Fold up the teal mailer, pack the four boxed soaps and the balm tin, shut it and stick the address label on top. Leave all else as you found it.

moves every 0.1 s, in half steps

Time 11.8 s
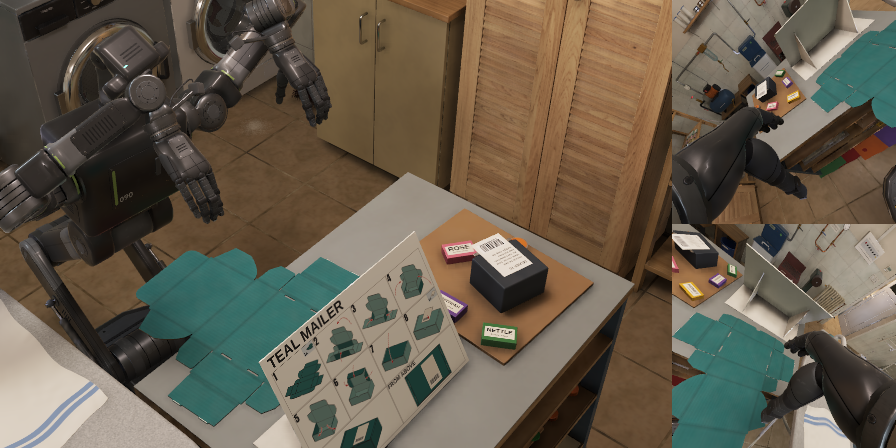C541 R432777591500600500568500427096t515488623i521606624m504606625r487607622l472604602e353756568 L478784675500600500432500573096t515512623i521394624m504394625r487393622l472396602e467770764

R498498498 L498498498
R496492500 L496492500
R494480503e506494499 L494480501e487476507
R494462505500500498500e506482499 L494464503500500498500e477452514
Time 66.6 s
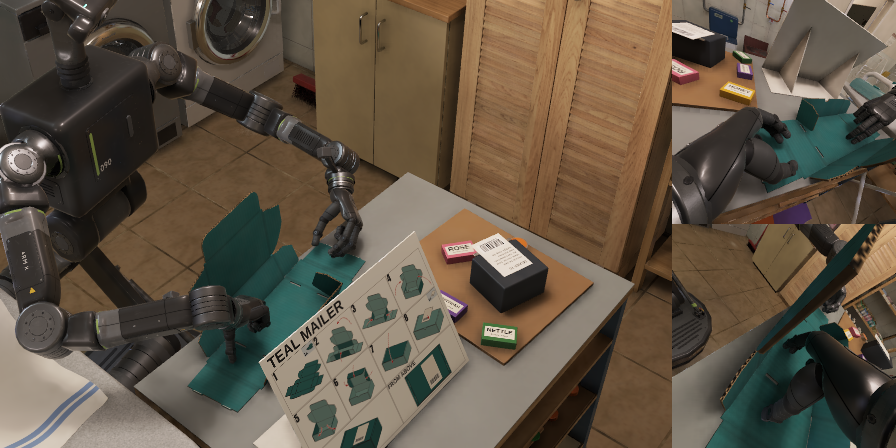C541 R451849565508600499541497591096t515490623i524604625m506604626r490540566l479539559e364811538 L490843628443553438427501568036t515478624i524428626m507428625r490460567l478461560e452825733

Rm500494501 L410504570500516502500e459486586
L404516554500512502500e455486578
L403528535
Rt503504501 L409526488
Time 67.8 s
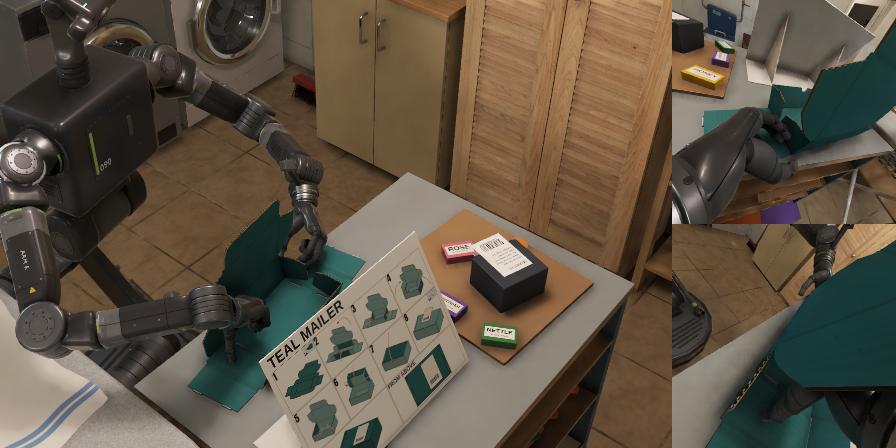C541 R451849565508600499541498591096t516490622i524604625m506604625r490540566l479539559e365811538 L472844615446553434422500563034t515478624i524430625m506428625r490460567l478461560e447829734

L474500436500474500500
L478500458500480500500i500496500
L488500479i500498500
hold
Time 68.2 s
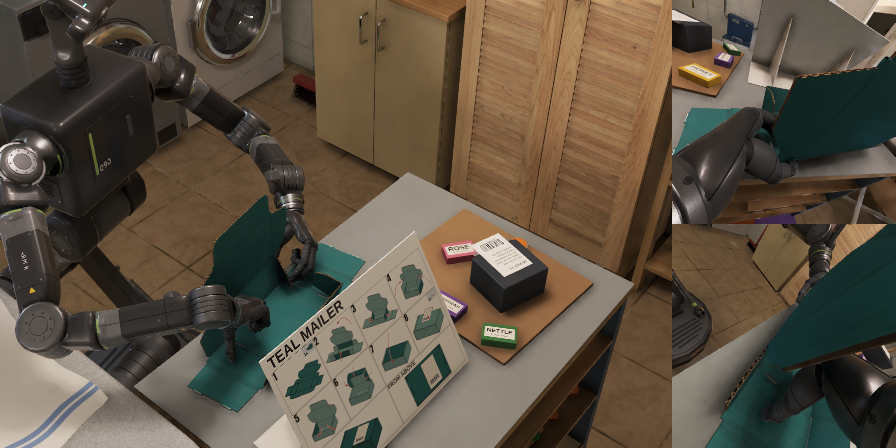C541 R451849565508600499541498591096t515490623i524604625m506604625r490540566l479539559e365811538 L469844608454553428416500554037t515479625i523426625m506428625r490460567l478461560e444835728

Rm500494502
Li500501500
Lt500496500i500499500m500504500
L500500498t500490500m500509500
L498500496t500499500m500512500
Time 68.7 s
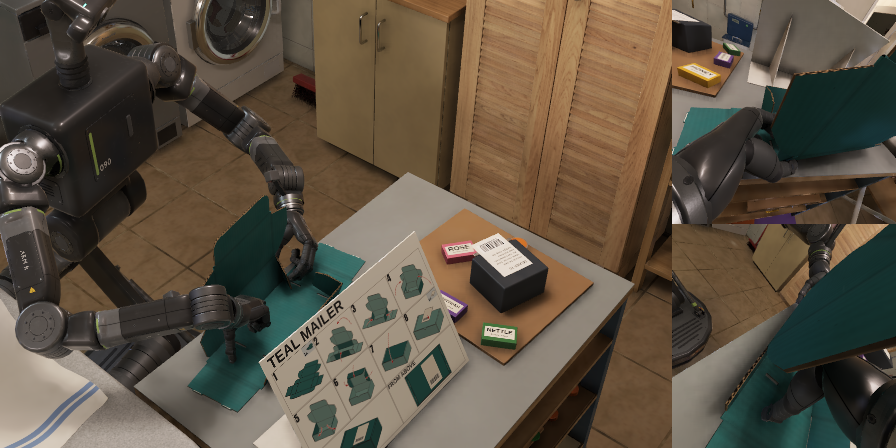C541 R451849565508600499541498591096t516490623i524604625m506604625r490540566l479539559e365811538 L469844608454553429416500554032t515476625i523425625m507433626r490460567l478461560e444835728

L495500494t501493499i500503500m500502499r500500499l500500499
L493500493t502482495i499509499m499503497r500500497l501500497
Rm499494502 L493500493t503473490i499514497m499507494
L495500492t503476491i499512497m499510495r500500497l501499497
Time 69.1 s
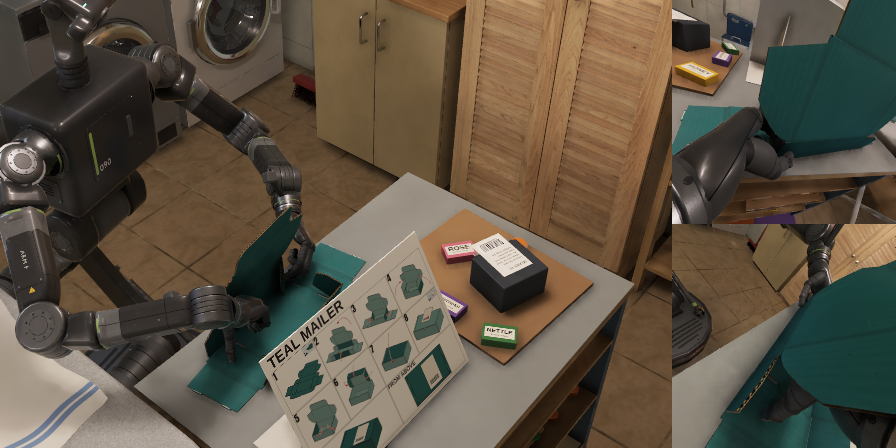C541 R451849565508600499541498591096t516490623i524604625m505604625r490540566l479539559e365811538 L467844607454553429416500554009t515461621i523436623m506439622r490460564l479461557e443835727

Lt502482493i499512497m500513495r500500497
Lt502488496i499507498m500510497r500500497l500500498
Rm501495502 Lt503488496i500505499m500510497r500500497l500500498
Lt503486495i500506499m499510497r500500497l500500498
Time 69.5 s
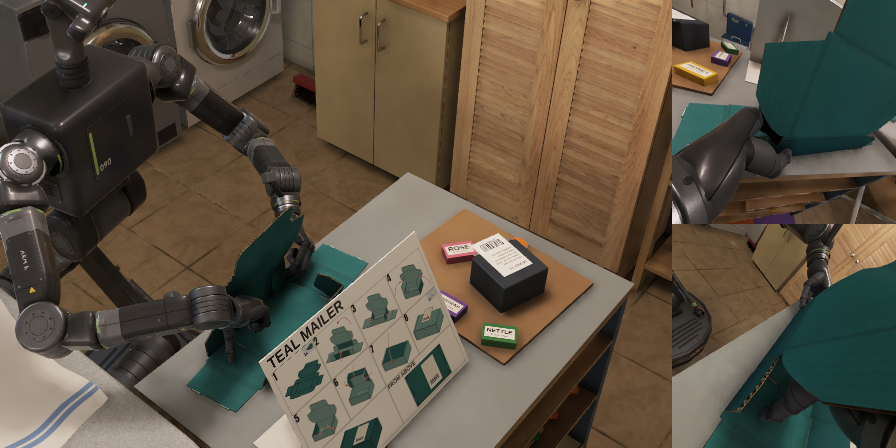C541 R451849565508600499542498591096t516490623i524604625m505604625r490540566l479539559e365811538 L467844607454553429416500554001t515459621i522442622m506443622r490460560l479460554e443836727

Rm502495502 Lt503485495i500506499m499511497r500499497l500499498
Lt503484494i499507498m499511496l500499498
Lt503482493i499508497m500512494r500499498l500499498
Lm500512494r500499498
Lt503484494m500511495l500499499
Lt502489496i499505498m499508497
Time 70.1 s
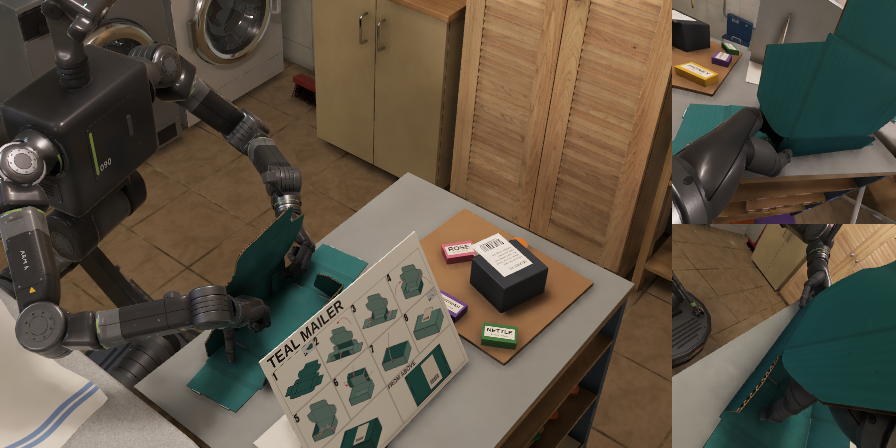C541 R451849565508600499542498591096t517490623i524604625m506604625r490540566l479539559e364811538 L468844607454553429416500554001t515460622i523443623m506444624r490459556l478458551e443835727

Lt500497499i500501500m500502499r500500501
L500500496t500500499i500499500m500499500l500501501
Rm502496502 Lt500501500i500498500m500499500
Lt500501500i500498500m500498500
Lt500502500i500497500m500498500
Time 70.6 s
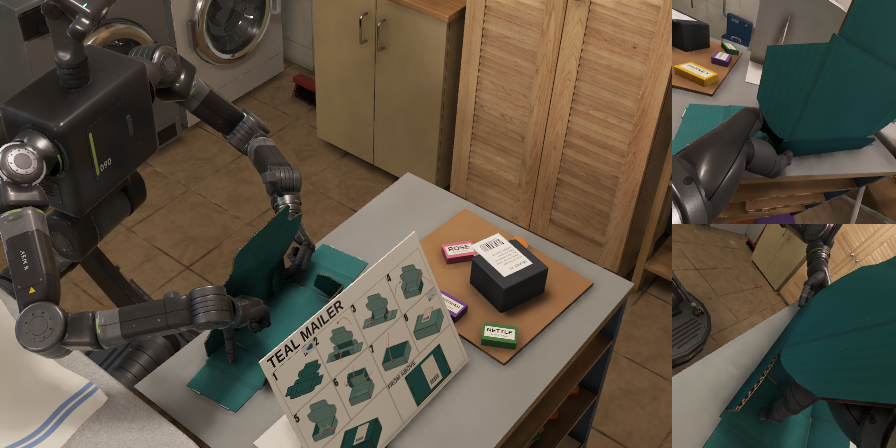C541 R451849565509600499542498591096t517490623i524604625m506604625r490540566l479539559e364811538 L467844607454553429416500554006t514462622i523441623m506442624r490459557l478459552e443835727

Lt500508500i500493501m500492500r500501502l501500501
Lt501515501i501487502m500485501r500500503l501502503
Rt501504500 Lt502517502i501488502m500485501r500501503l501503503
Lt501509502i501490501m500493501l500501505
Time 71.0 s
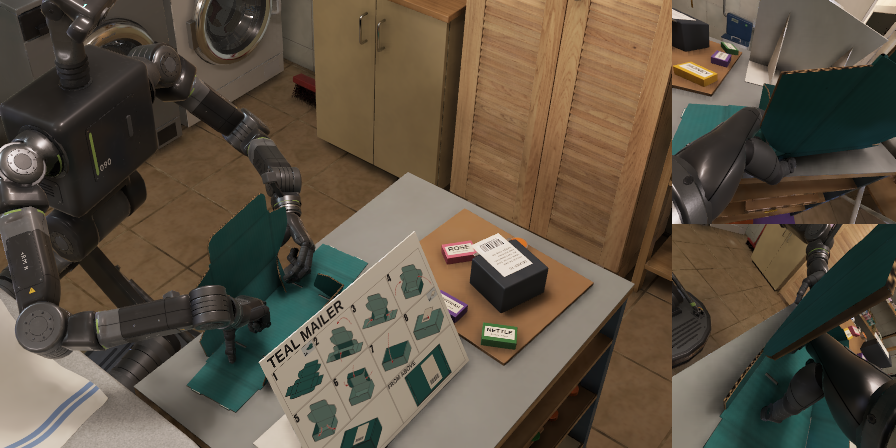C541 R451849565509600499542498591096t517490623i524604625m506605625r490540566l479539559e364811538 L467844607454553429416500554034t515477623i524429625m506428625r491460560l479461555e443836727

Rm502495501 Lm500500501r500500502
Li500498500m500502500r500500502
Lt500499500l500500502
L502500500i500502500r500500502
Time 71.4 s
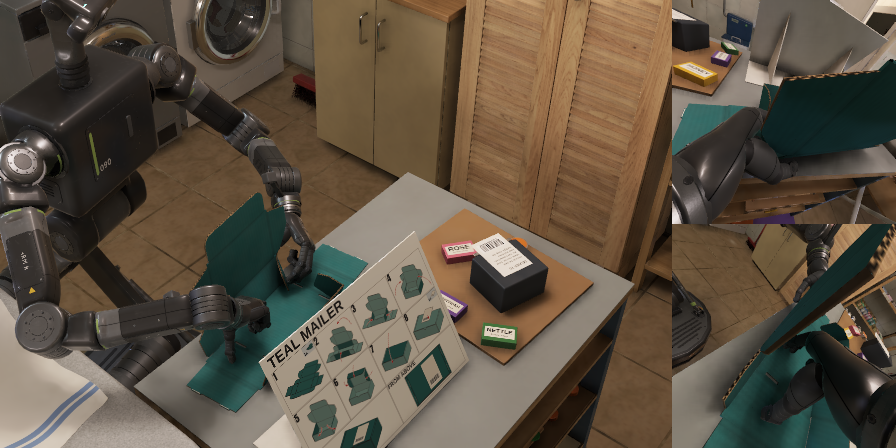C541 R451849565508600498542498591096t517490622i524604625m506605625r490540566l479539559e364811538 L467844607454553429416500554039t515480625i524424625m506427625r491460563l478461559e443836727

Rt500503501 Li500503500r499500503
Rm502494502 L504500500t500496500i500501500m500501500
L506498501t500493499i499502500m500503500r500499499l501500498
Rt500504501 L511498509t500495499r500500497
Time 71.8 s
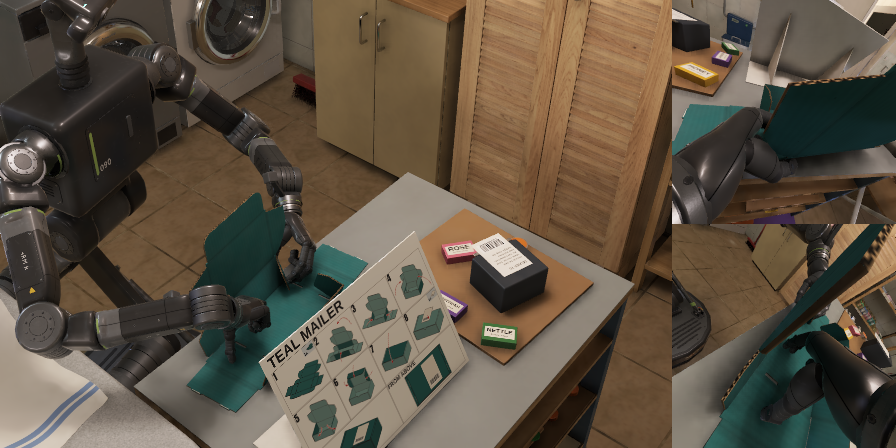C541 R451849565508600498542498591096t517490622i524604625m506604625r490540566l479539559e365811538 L468844607454553429416500554033t515475624i523426625m506429625r490460564l479461558e443835727

L518500519i500502500m500501500r500500497l501500497
L522500522t500497500i500502500m500502500r500499498l500499498
Rm502494502 L524500522500502500500r500499498
L520500522500504500500l500499499
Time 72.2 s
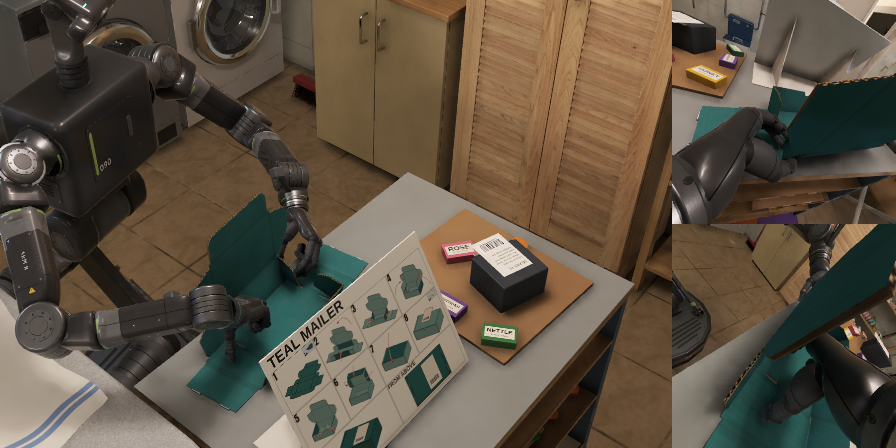C541 R451849565508600498542498591096t517490622i524604625m506605625r490540566l479539559e364811538 L472844612453553429416500555030t515475624i523428625m506431625r490459561l479460556e444833731

Rt499504501 L520500522500506500500t500498500
L516500523500508500500t500503500m500497500r500500501l500500501
L520498522500508500500t500506500i500499500m500496500r500500502l500500502
L534488521500506500500l500500503
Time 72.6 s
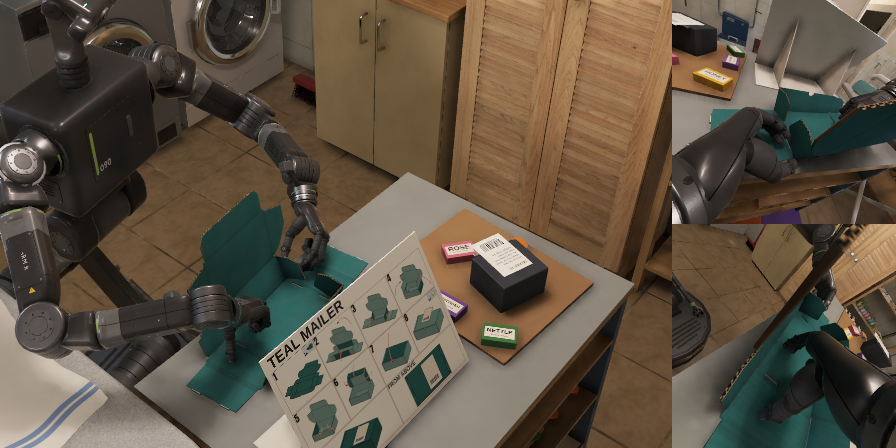C541 R451849565508600498542498591096t516490622i524604625m506604625r490540566l479539559e364811538 L475844616450553431419500559034t515477624i523428625m506428625r490459562l478460557e447829734

L550480522500506500500r500500502
L560474521500508500500r500500502
L556476519502508500500r500500502l500501501
L535484511r500500502
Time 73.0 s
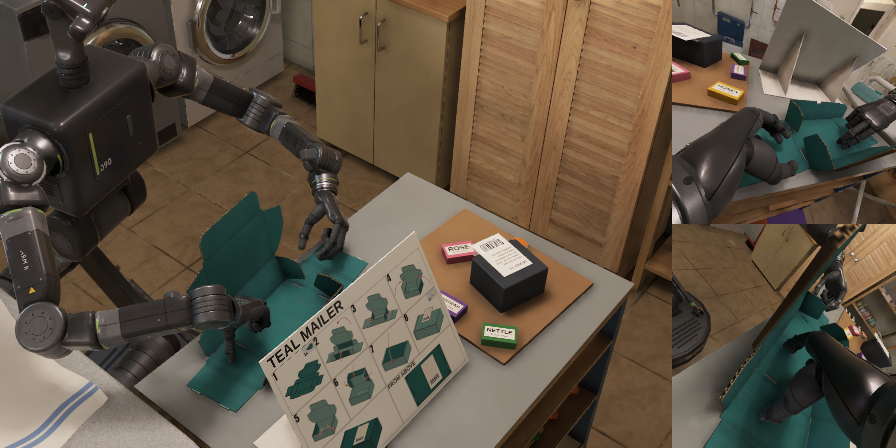C541 R451849565508600498542498591096t517490622i524604625m506604625r490540566l479539559e364811538 L486839621447553434422500563036t515479624i523427625m506428625r490459565l478460559e451825734

Rt498504501 L514494503l501501501
Lr500501501
L500498498
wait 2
Rm502495502
hold
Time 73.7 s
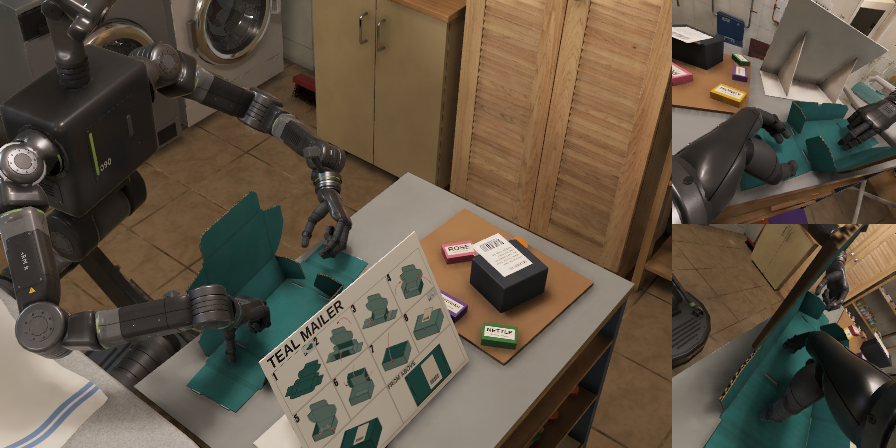C541 R451849565508600498542498591096t516490623i524604625m506604625r490540566l479539559e364811538 L487839621447553434422500563036t515479624i523427625m506428625r490460566l479461560e452824734

L508498501495508484500
Rt497504500 L525496510488522457500
L537494515480532433500
L542494518479536425500
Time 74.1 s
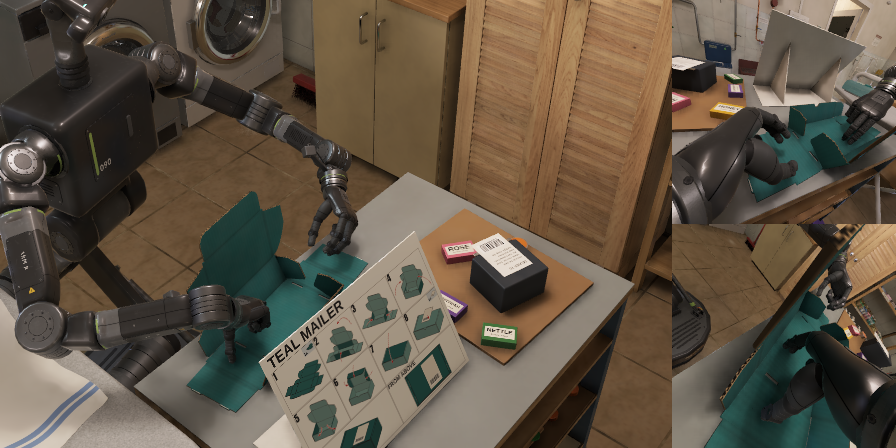C541 R451849565508600498543498590096t516490622i524604625m506605625r490540566l479539559e364811538 L491838623453561436433523571036t515479624i523427625m506428625r490460566l479461560e452825733

L540496519479536424500
L540496521479536422500
Rt497504501 L540496519477536422500
L540496519477536422500
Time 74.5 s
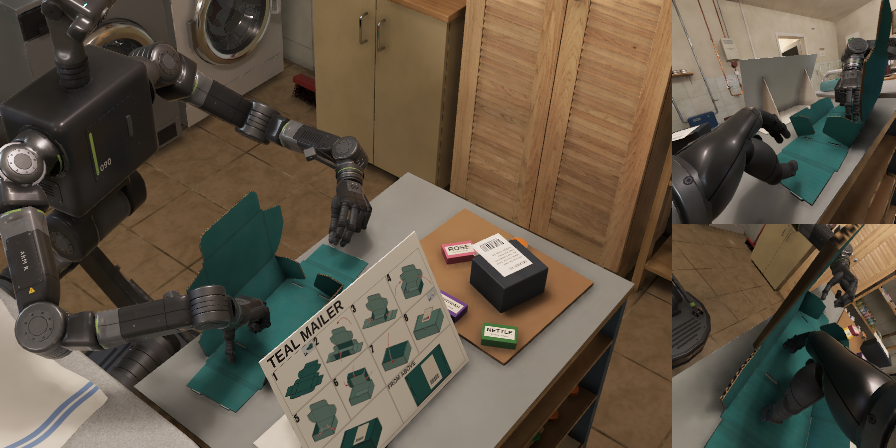C541 R451849565508600499543498590096t516490622i524604625m506605625r490540566l479539559e364811538 L499838627473572436474559576036t515479624i523427625m506428625r490460566l479461560e451829726

L536512519480532433500
L528538518486524449500
L515550509494512472500
Rt496504500 L506542499497506486500
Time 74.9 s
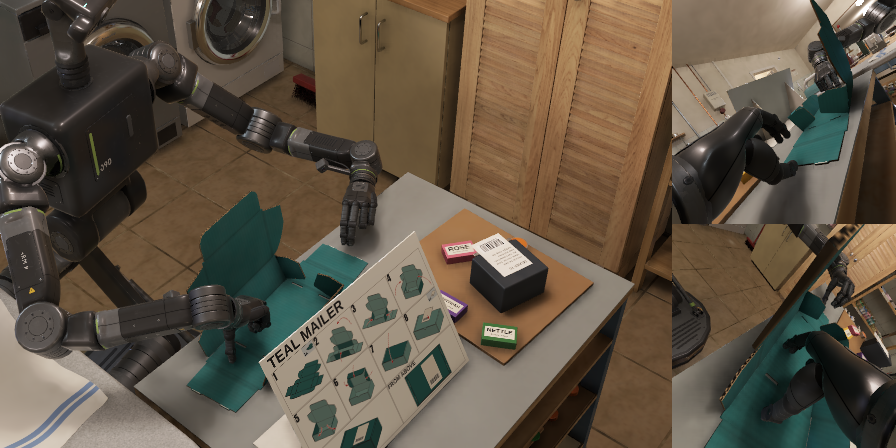C541 R451849565508600499543498590096t516490622i524604625m506604625r490540566l479539559e364811538 L505843631488572431509570571036t515479624i523427625m506428625r490460566l479461560e452830720

L495522486500502496500
L484510473
Rm502495501 L477498466
Rt497504501 L479480470t500504501
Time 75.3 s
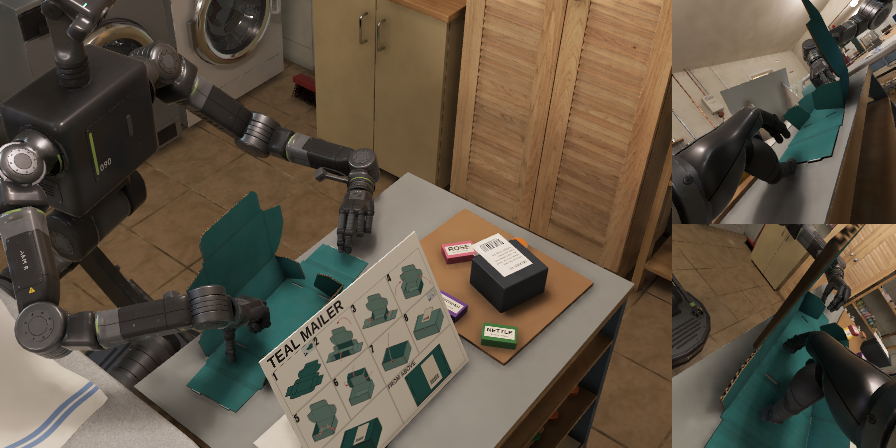C541 R451849565508600499543498590096t515490622i524604625m506604625r490540566l479539559e364811538 L503845627489572431511570571035t514477624i523427625m506428625r490460566l479461560e451832718

L486476477t501503501
L491484485
Lt505493500
Lt506490500
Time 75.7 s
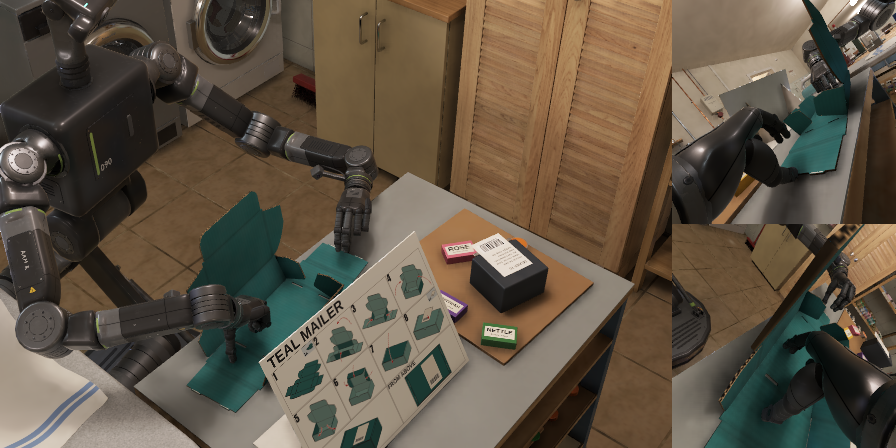C541 R451849565508600498543498590096t515490622i524604625m506604625r490540566l479539559e364811538 L502842625489572432512569571044t511487625i523427625m506428625r490460566l479461560e451831718

Lt507489499
Rm502497502 Lt507487499
Lt508486499
Lt509485498
Lt509483498
Lt509483498
Lt510482498
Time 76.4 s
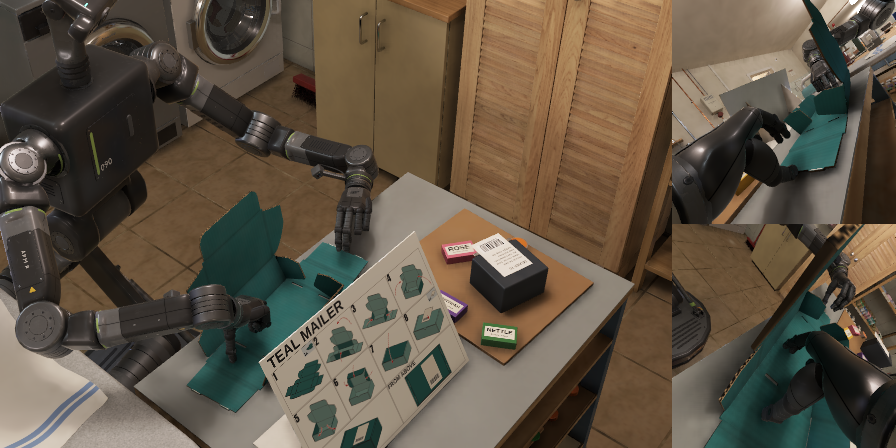C541 R451849565508600498543498590096t515490622i524604625m506604625r490540566l479539559e364811538 L503842626490572432512569571042t512484625i523427625m506428625r490460566l479461560e451831718

Lt510482497
Rm501498502 Lt510481497
hold
Rm500501502 Lt509484497
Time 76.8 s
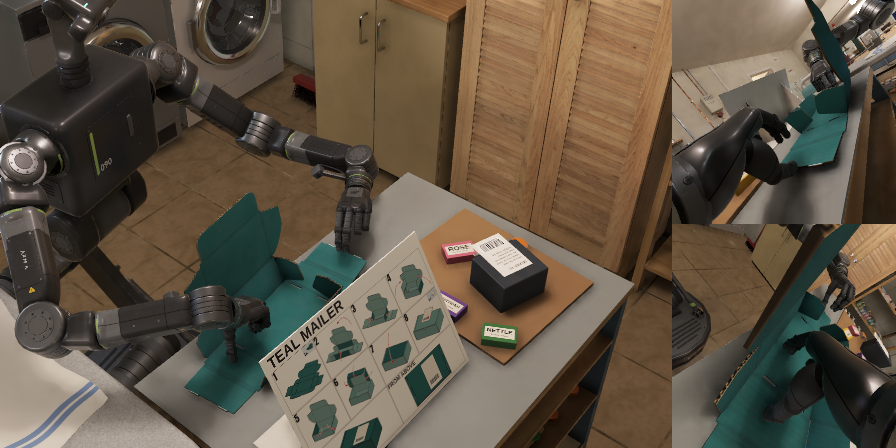C541 R451849565509600499542497591096t513491622i524604625m507601625r490540566l479539559e364811538 L503842626490572432512569572036t514479624i523427625m506428625r490460566l479461560e451831718

Rt500503501m500502502 Lt509485497
Rt501503501m500503502
hold
Rm500505501
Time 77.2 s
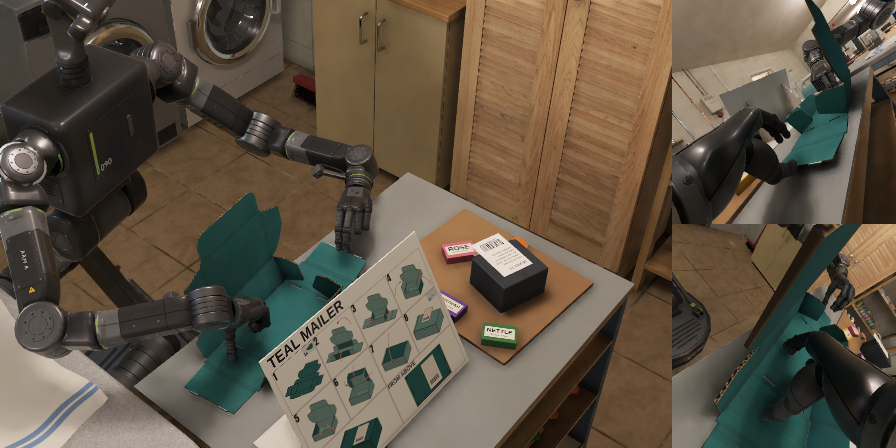C541 R451849565509600499542497591096t513491623i524604625m507601626r490540566l479539559e364811538 L503842626490572432512569571035t515477624i523427625m506428625r490460566l479461560e451831719

Rt502503500m500506501
Lt509487498
Rm499507500
Rt503502501 Lt509488498
Rt503502501m499507500
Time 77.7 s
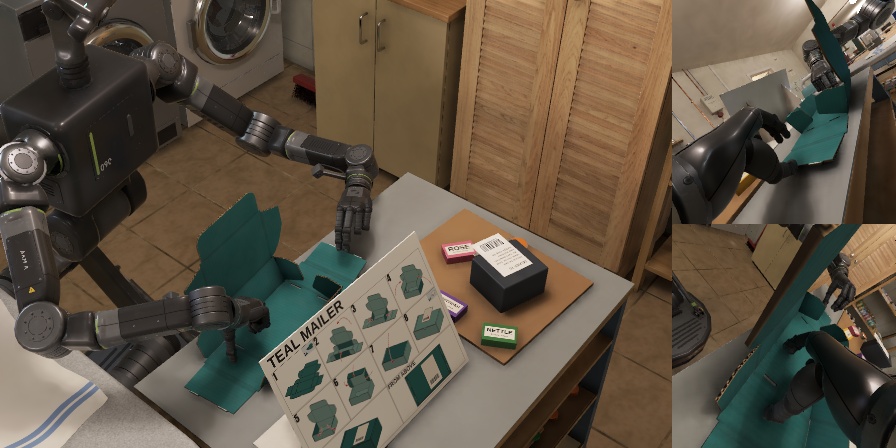C541 R451849565509600499542498591096t513491622i524604625m507602626r490540566l479539559e364811538 L503842626490572432512569572035t515477624i523427625m506428625r490460566l479461560e452831719

Rm499508500
Rt504502500
Rm499509500 Lt509489498
Rt505502501m499510500 L491496487
L489490487e500498504
Rm498510500 L489486489498500502500t509489498
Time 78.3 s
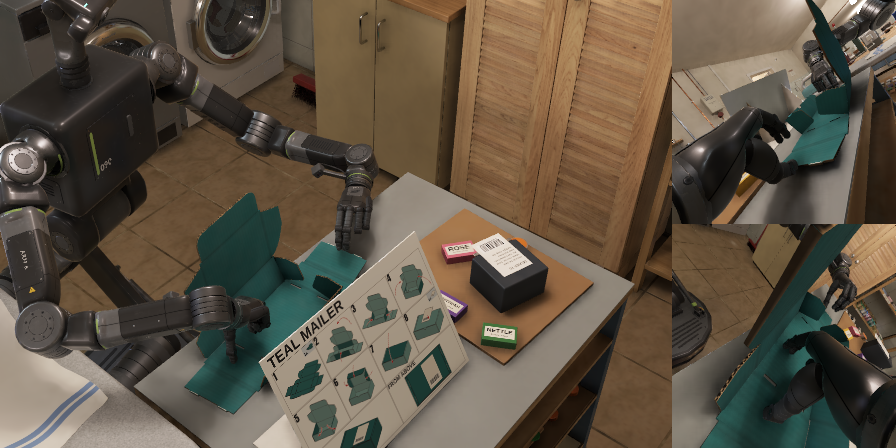C541 R451849565509600499541498591096t514491623i524604625m507602625r490540566l479539559e364811538 L503841626490572432512569571035t515478624i523427625m506428625r490460566l479461560e452831719

Rt505502501m498510500 L489484489
Rm498511499 L489488489t509490498
Rt506502500 Lt509491498
Lt508493498
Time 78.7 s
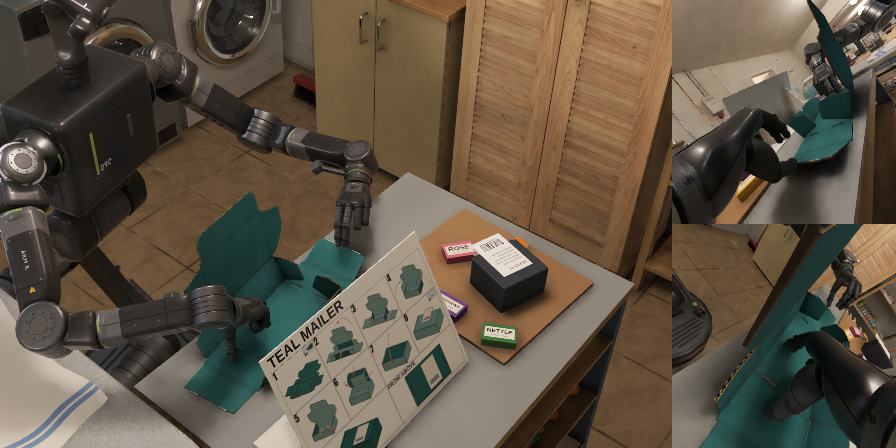C541 R451849565508600498541499591096t514491623i524604625m505609625r490540566l479539559e365811538 L502838625490572432512569571032t516475624i523427625m506428625r490460566l479461560e452830720

Rm500504500 Lt508494499
Rt506502501m500503501 Lt507496499
Rm500501501
Rt506502501m500500501 Lt507497499
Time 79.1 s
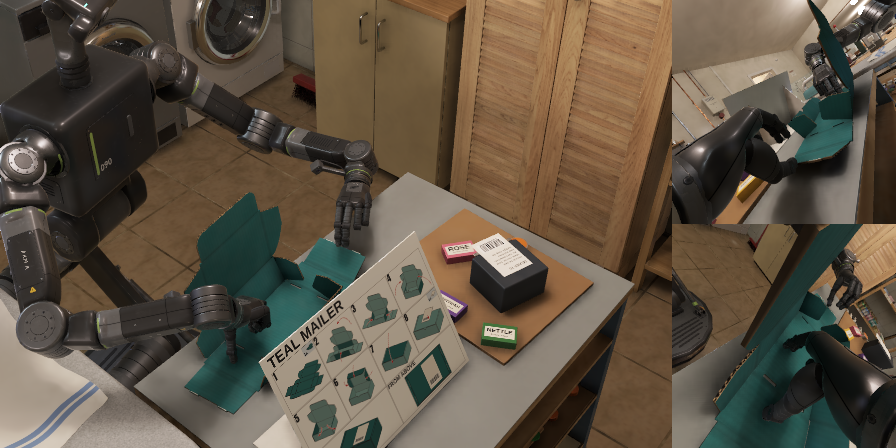C541 R451849565508600498541499591096t514491623i524604625m506609625r490540566l479539559e365811538 L502838625490572431512569571033t516475624i523427625m506428625r490460566l479461560e452830720

Rm500500501 Lt507497500
Rm500499501 L491502493t507498500
Rm500498501
Rm500497501 Lt507497500
